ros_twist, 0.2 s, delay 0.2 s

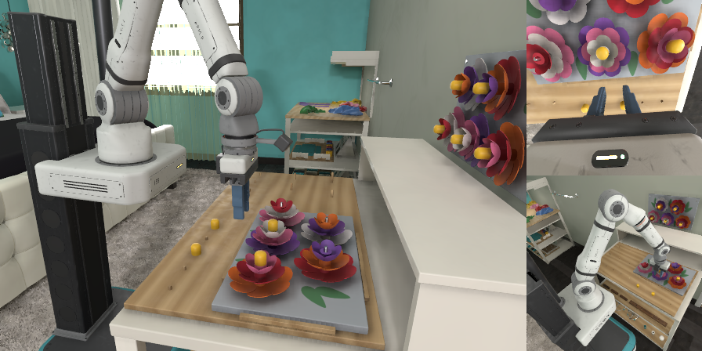R 505 -239 876, 1 0 -100, -3 -100 0, 29. Base. Camera 647 -823 1148, -16 94 -32, 99 17 1

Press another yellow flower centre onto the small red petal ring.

twist: {linear: {x: -0.164, y: -0.031, z: -0.092}, angular: {x: 0.00, y: 0.00, z: 0.00}}
gripper: {position: 0.029}
cmd_vel: {linear: {x: 0.000, y: 0.000}, angular: {z: 0.00}}
